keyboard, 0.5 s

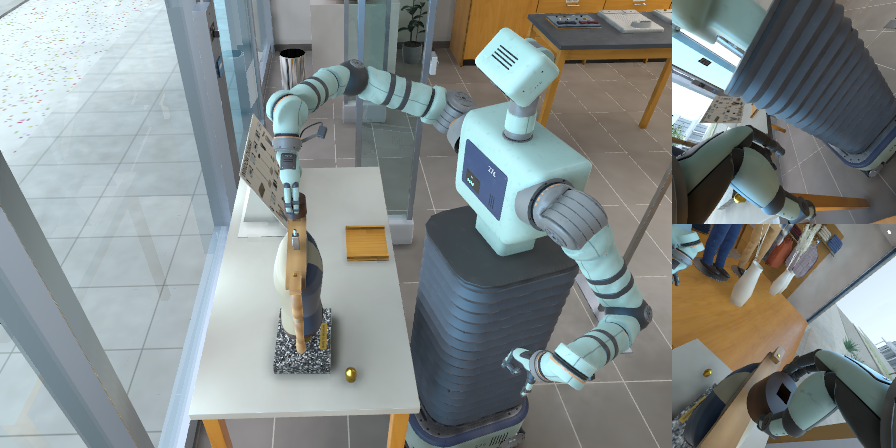R -101 673 887, 0 100 1, -2 1 -100, 46, tips 13 10 105, 20 69 105, 5 69 105. L 405 1011 648, -16 99 -5, 31 0 -95, 44, tips 12 -1 104, 13 -78 105, 5 -36 62. Base. Camera 1142, -1 64 77, 100 1 0

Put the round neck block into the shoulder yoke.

R> d1 s39 q1 x15
